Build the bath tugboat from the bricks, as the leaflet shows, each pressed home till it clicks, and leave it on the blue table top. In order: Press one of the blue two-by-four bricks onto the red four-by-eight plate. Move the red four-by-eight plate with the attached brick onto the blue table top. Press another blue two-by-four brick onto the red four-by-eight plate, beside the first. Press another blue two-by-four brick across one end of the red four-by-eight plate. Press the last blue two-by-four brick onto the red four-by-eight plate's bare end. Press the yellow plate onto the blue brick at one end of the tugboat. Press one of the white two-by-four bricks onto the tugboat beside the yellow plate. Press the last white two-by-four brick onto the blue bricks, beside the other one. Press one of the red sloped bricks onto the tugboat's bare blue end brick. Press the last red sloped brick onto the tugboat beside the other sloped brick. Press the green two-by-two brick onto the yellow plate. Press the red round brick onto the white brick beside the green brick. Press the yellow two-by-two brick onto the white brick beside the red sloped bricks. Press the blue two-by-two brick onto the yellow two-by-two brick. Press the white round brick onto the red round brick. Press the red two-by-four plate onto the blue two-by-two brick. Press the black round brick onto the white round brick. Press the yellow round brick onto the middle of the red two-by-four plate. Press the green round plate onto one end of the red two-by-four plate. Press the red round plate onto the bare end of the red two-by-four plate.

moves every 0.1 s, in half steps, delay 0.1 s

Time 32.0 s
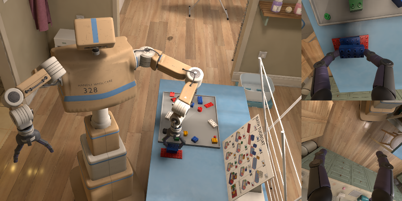C541 R380766465500600500593500537126t500426646i500574647e399690516 L542842539499600501599501485056t500537646i500464646e563748580

L495508494
hold
hold
hold
L500502500
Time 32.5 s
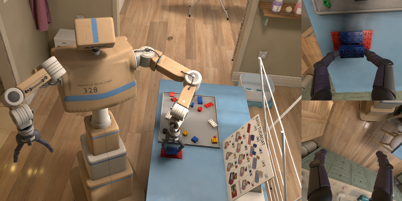C541 R380766465500600500593500537126t500426646i500574647e399690516 L541843537500600500599500488056t500537646i500464646e563749579

L500510500
L500518500
L498522502
L498518504
L498512504498500500500
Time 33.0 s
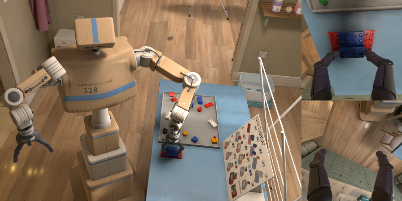C541 R380766465500600500593500537126t500426646i500574647e399690516 L541848537500600500599500488056t500537646i500464646e562752579

L500508504
L500506504
L498506502
L498510502
L498516502
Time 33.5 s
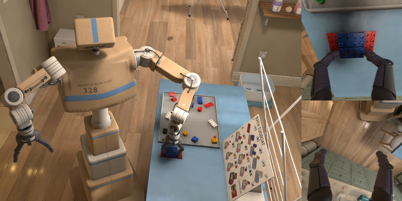C541 R380766465500600500593500537126t500426646i500574647e399690516 L542850537500600499599500488056t500537646i500464646e562753579

L498520502
hold
hold
L498514502
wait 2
L498516504
L498520504
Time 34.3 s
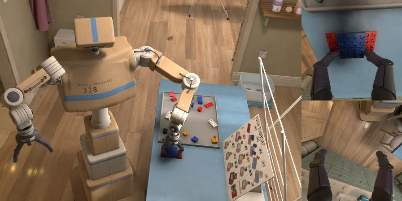C541 R380766465500600500593500537126t500426646i500574647e399691516 L542851537500600499599499488056t500537645i500464646e561754579

hold
L498520502
hold
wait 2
L498508502t500482496i500526494
L498496502t500501500i500501501
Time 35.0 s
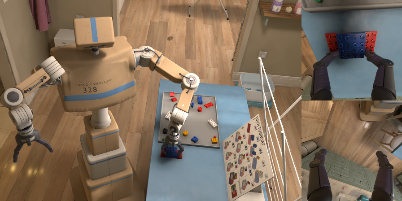C541 R380766465500600500593500537126t500426646i500574647e399691516 L542851537501600499599499487056t500537645i500464645e561754579

L498494502t500502500i500498500
L498492504t500504500i500497500
L498484504t500505500i500495500
L499474506t500502500i500498500
L502462514500502500500t500505501i500494501
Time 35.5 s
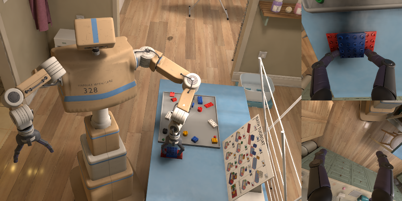C541 R380766465500600500593500537126t500426646i500574647e399690516 L542849537500600499599500488066t500542645i500459646e562752580

L507454527e516470516
L516458554500504500500
L526464582500506500500
L534472601502506500500
L536480605502508500500
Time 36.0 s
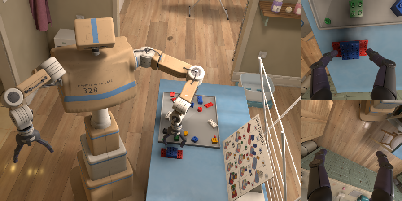C541 R380766465500600500593500537126t500426646i500574647e399690516 L546840551500600499599499484075t500546646i500455647e570745595

L536484607502508500500
L534486605500508502500
L534490605500508502500
L535492607502508500500
L535492609502506500500
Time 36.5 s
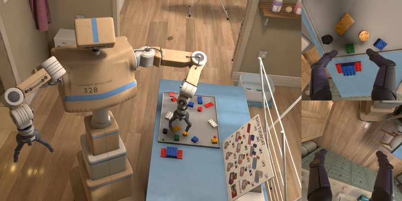C541 R380766465500600500593500537126t500426646i500574647e399691516 L557836579500600499597500477075t500546646i500455647e573742627

L535494607502506500500
L535496607502508500500
L534498605500508500500
L535500609500508500500e451486596
L535502607500508500500e449488582
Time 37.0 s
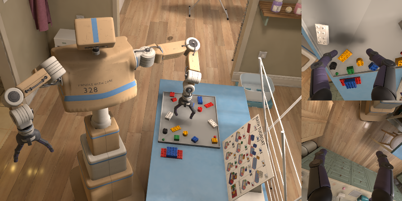C541 R380766465500600500593500537126t500426646i500574647e399691516 L567836607500600500596500470075t500546646i500455647e563737655

L535504607500508500500e450490568
L535506609502508500500e454486556
L534510603502508498500e461488543
L533512597500508498500e467492532
L526516584500506498500
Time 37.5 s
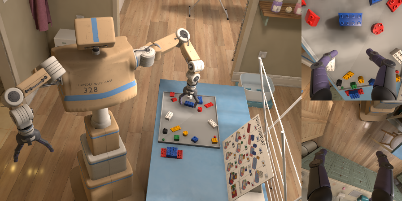C541 R380766465500600500593500537126t500426646i500574647e399691516 L577839635499600500593501464075t500546646i500455647e551734670

L520520568
L513518543502502498500
L505514522
L499508508500502500500
hold
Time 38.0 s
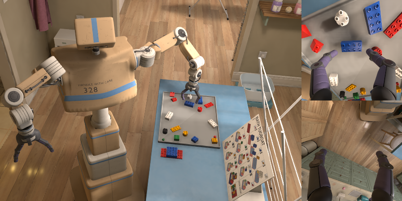C541 R380766465500600500593500537126t500426646i500574647e399691516 L581844648500600500592500461075t500546646i500455647e550735671

hold
hold
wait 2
L498498498
hold
hold
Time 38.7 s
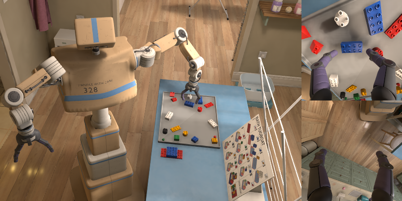C541 R380766465500600500593500537126t500426646i500574647e399691516 L581844647500600500592500461075t500546646i500455647e550735671

hold
L496502502
L494510505
L496518504
L498522502
L498518502
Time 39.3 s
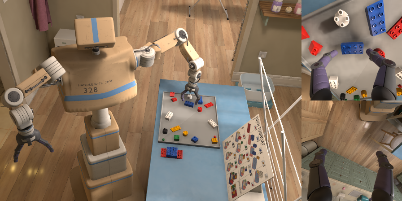C541 R380766465500600500593500537126t500426646i500574647e399691516 L581847648499600500592501461075t500546646i500455647e552736669

L498512500
hold
hold
hold
L496498502t500490500i500510500
Lt500492499i500512499
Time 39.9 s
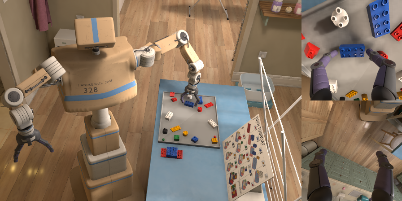C541 R380766465500600500593500537126t500426646i500574647e399691516 L581850648500600500592500461075t500546646i500455647e552737669

Lt500497500i500504500
Lt500498500i500503500
Lt500485498i500520497
Lt500472493i500538488
Lt500467490i500546482
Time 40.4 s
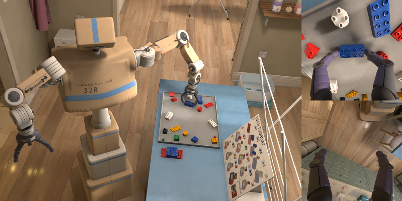C541 R380766465500600500593500537126t500426646i500574647e399691516 L581850648500600500592500461058t500538646i500463647e552737669

Lt500473492i500539486
L498492500t500476494i500535489
L498482500t500480496i500529492
L495470489500504500500t500483497i500525494
L490462467500512498500t500485497i500523495
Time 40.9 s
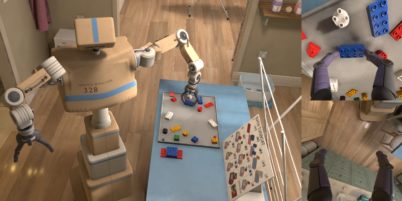C541 R380766465500600500593500537126t500426646i500574647e399691516 L581847647500600500592500460057t500537646i500463646e552736669

L483460442500520500500t500486498i500521496e506490495
L476464416500528500500e520500480
L474472398500534500500e536506462
L471478391500538500500e545510451
L471482393500538502500e549516438
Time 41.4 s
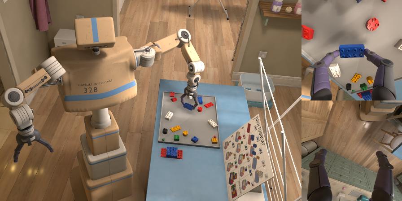C541 R380766465500600500593500537126t500426646i500574647e399691516 L575839624501600500578500437058t500538646i500463647e557735663

L471484391500538502500
L469486389500538500500
L469490393500538500500
L469492391500540500500
L471494391498538500500
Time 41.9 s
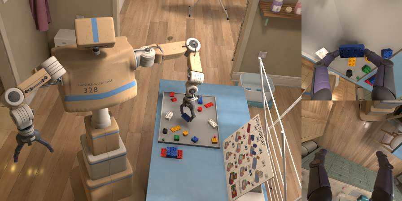C541 R380766465500600500593500537126t500426646i500574647e399691516 L568837595500600501551500414058t500538646i500463647e570740641

L471494389498538500500
L469496389500538500500
L469498389500538500500
L471502393498538500500e499504385
L471504391498538500500t500477495i500533491e488506383
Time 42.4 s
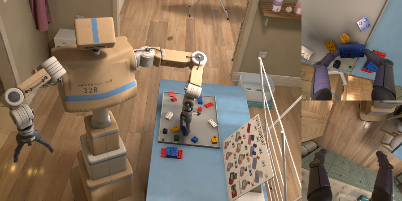C541 R380766465500600500593500537126t500426646i500574647e399691516 L560837565499600500518500402058t500538646i500463647e574743611

L471506393500538498500t500466489i500547480e479508388
L471512403500534500500t500465488i500548479
L479518422498528500500i500549479
L484518446498520500500
L490516469498512498500t500466489
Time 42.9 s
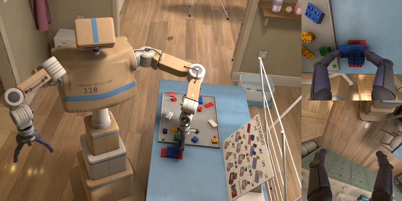C541 R380766465500600500593500537126t500426646i500574647e399690516 L554841542499600501490501401056t500536646i500463646e567746587

L494512487
hold
hold
hold
hold
hold
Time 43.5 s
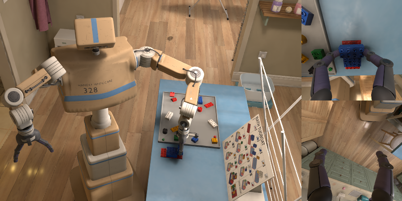C541 R380766465500600500593500537126t500426646i500574647e399690516 L554843540500600500488500401056t500536646i500463646e566747585

hold
L498496504
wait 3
L500502500502500500500
L502510498
L502518500
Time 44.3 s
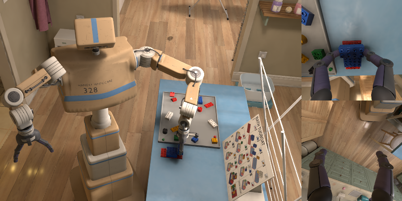C541 R380766465500600500593500537126t500426646i500574647e399690516 L554844540500600501488501401056t500536646i500463646e566748585

L498522502
L496518502
L496514502
L496508502
L496504502
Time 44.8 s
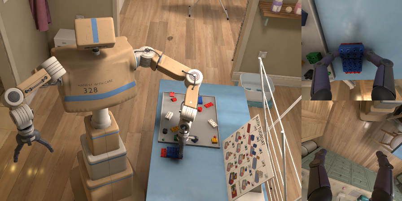C541 R380766465500600500593500537126t500426646i500574647e399690516 L554849540500600501488501401056t500536646i500463646e565751584

L498506500
L498510500
L498516502
L498520502
hold
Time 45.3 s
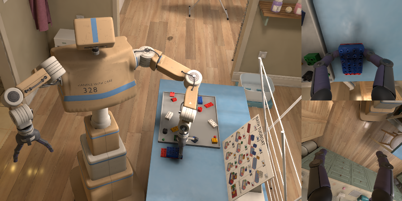C541 R380766465500600500593500537126t500426646i500574647e399691516 L554851540500600501488501401056t500536645i500463646e564752583

L498514502
hold
hold
L498504504t500475493i500539488
L500496504t500491498i500514498
L500496504t500501500i500499500
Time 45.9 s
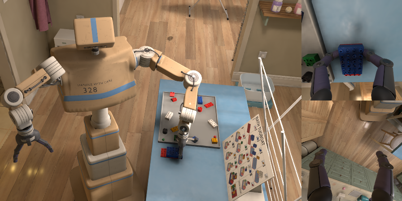C541 R380766465500600500593500537126t500426646i500574647e399691516 L554851540500600501488501401057t500536645i500462646e564752583

L498492502t500503500i500497500
L496484504t500504500i500496500
L498474504t500506500i500495500
L504458514500492500500i500497500
L509446529500478500500t500503501i500499500
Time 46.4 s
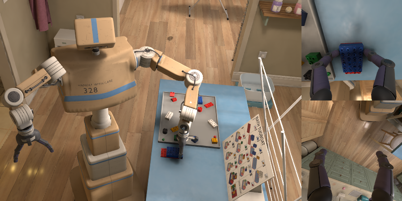C541 R380766465500600500593500537126t500426646i500574647e399690516 L554847540500600501488501401068t500542645i500457646e566749585

L519448556500458500500
L529456579502440500500
L533468591502430502500
L535476595500428502500
L533482595500430500500
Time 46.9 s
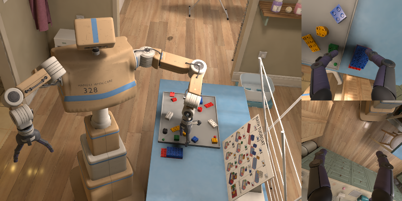C541 R380766465500600500593500537126t500426646i500574647e399690516 L561836558500600500535500406070t500544646i500456646e573744607

L535484595502426500500
L535488595502426500500
L535490595500428500500
L533492595500428500500
L533494593500430500500
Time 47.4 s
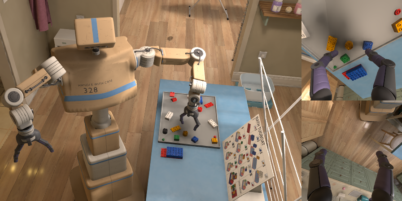C541 R380766465500600500593500537126t500426646i500574647e399691516 L571834582500600500586500448070t500543646i500456646e572741633

L533496595502428500500
L533496595502428500500
Re500502498 L533498591500428500500e472492568
L535500595500426500500
L535500593500428500500
